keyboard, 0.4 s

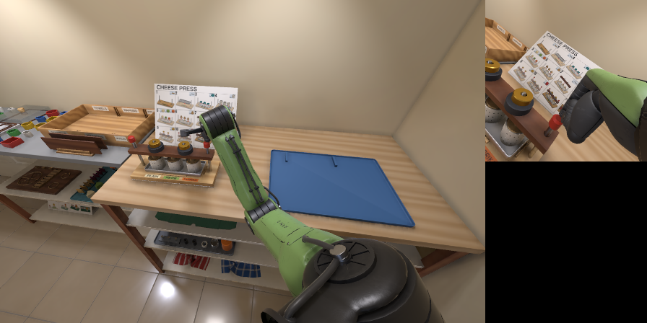R -131 370 552, -17 94 30, -21 -33 92, 0, tips 21 44 81, 17 47 124, 6 43 74, -10 41 66. Base. Head -38 41. Camera 1431, 0 66 75, 100 0 0

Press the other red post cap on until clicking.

> d1 f1
